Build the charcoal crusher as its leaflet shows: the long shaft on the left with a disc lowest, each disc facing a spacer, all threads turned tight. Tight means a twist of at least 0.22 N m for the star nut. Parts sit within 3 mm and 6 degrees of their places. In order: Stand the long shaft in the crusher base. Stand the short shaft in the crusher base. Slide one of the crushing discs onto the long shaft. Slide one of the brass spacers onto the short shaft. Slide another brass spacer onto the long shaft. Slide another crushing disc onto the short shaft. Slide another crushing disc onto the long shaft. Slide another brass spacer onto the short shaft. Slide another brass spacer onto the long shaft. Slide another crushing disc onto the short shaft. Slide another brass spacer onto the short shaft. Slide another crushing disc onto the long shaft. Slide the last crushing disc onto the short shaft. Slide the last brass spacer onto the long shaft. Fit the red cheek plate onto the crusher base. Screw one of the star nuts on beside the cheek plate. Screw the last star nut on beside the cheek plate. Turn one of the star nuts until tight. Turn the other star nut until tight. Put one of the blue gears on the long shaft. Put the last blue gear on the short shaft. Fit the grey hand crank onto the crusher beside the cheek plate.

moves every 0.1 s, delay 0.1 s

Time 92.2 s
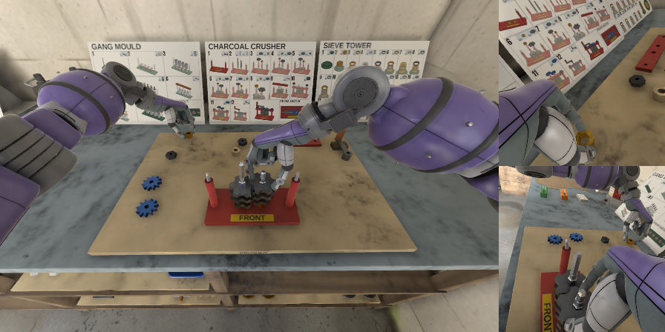C546 R507572311483594469413501550024t516520624i516573625m507545563r490543556e599548279 L448586376528594480443500418010t515471624i515435625m507456564r490458556e421541294 E500545

R500499500t500499500i500501500 L504473495e486489495
Rt500499500 L509466487500499500500e474488488
R500498500t500498500i500502500 L517463477500498500500
R500488500t500498500i500502500 L523471467500498500500
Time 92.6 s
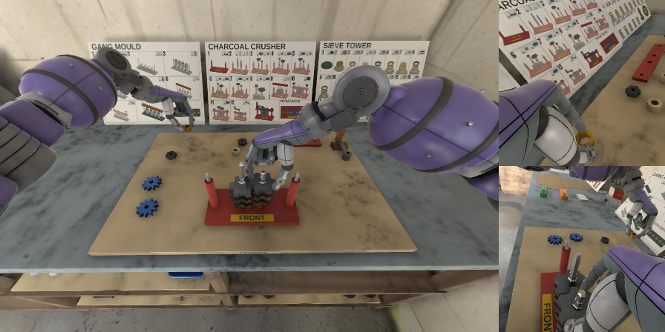C546 R507572311483594469413501550027t516518624i515575625m507545563r490543556e599548279 L450576373528594480443500418010t515471624i515435625m507455563r490458556e414538291 E500545

R501478502501501500500t500497500i500503500 L528478461500499499500
R506479513502506499500m500499504r500499503 L531483458500499499500
R512486526504512498500t499498500m500498507r500497506 L531486458500499499500
R516499534505517497500i500501500m500498507r500497507e504490498 L531488459499499499500e484493486
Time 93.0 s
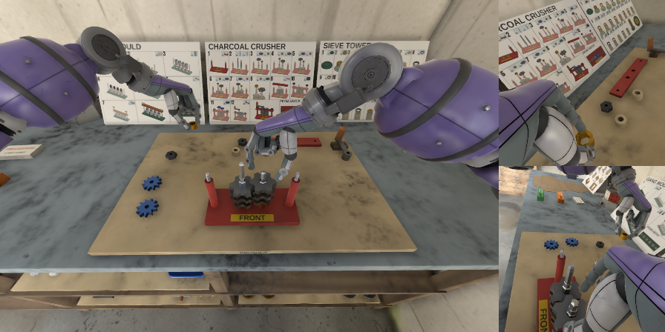C546 R509565314483594471415500553031t516516624i515578625m507545564r490543556e598545280 L462566357528594482446500416010t515471624i515435625m507455563r490458556e401536282 E500545

R517509539505519496500m500500506r500499506 L531488458499498499500
R518515540505519495500m499501504r500500504 L531487458
R518517539505518495500m499501503r500500503 L531488459500499500500
R518517541505519495500m500500502 L531487458500499500500
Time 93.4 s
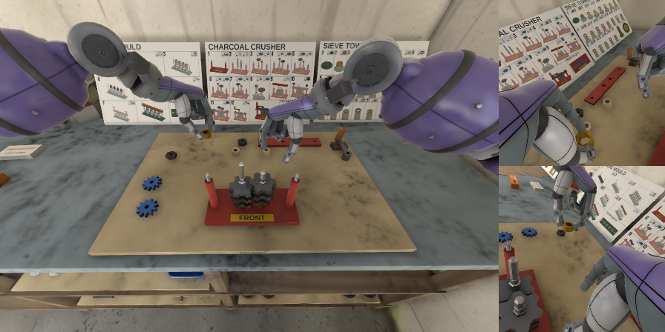C546 R516567330482597483432501574031t515515624i515579625m506543572r490541564e599543280 L475561339529594482448500415010t515471624i515435625m507455563r490458556e395534277 E500545

R517517540504519495500 L530488459499499500500
R517517540504519494500 L530488459499499499500e504489504
R517517540503519493500 L529488461500498499500
R517516539503519494500 L522493470
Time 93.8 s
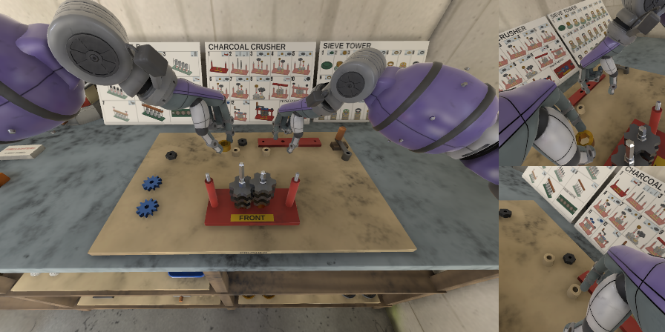C546 R524575348486599493456500590031t515515624i515579625m506543574r490540566e597544282 L488555320530594483450500414010t515471624i515435625m507455563r490458556e395530277 E500545

R516517540503519494500e484499512 L515497479
R515517540502518493500 L507499490499500500500
R515516538502517493500 L502500497
R512513530502514495500
